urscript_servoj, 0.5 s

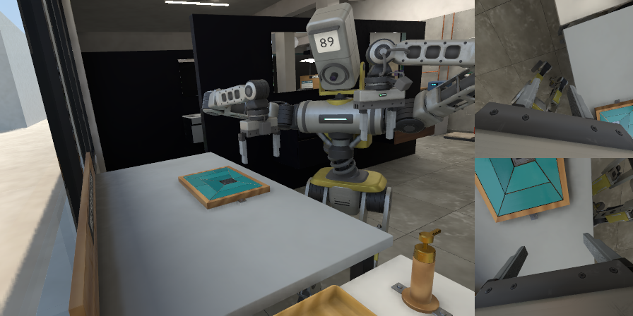R joints 113 48 -91 118 -69 97 9, 357 -168 157, 0 0 -100, -88 48 0, 110. L joints 134 48 -97 121 128 -97 105, 300 161 225, 0 0 -100, 52 -85 0, 55. Torso joints 368. Base. Camera 1110 275 386, -79 -56 -25, -56 82 -8
servoj([1.9722, 0.8394, -1.5925, 2.0577, -1.2002, 1.6932, 0.1648]) # right
rq_move(0) # right
servoj([2.3370, 0.8354, -1.6975, 2.1203, 2.2408, -1.6859, 1.8379]) # left
rq_move(127) # left
set_torso([0.368])
set_base([0.000, 0.000, 0.0000])

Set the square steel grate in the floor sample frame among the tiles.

servoj([1.9748, 0.8131, -1.5984, 2.0432, -1.2012, 1.6779, 0.1723]) # right
servoj([2.3362, 0.8360, -1.6976, 2.1208, 2.2407, -1.6850, 1.8378]) # left
set_base([0.000, 0.000, -0.0003])
